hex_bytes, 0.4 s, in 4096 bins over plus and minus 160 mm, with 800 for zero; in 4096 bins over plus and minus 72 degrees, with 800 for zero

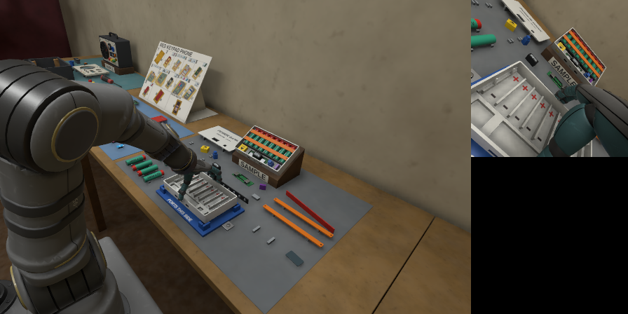R -71 465 592, 0 100 1, 73 -1 68, 81, tips 12 -20 98, 18 96 100, 3 96 102. Base. Camera 508, 3 52 86, 100 -6 0

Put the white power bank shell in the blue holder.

7FF7F97C2800800800000800800800800800800800800800800800800
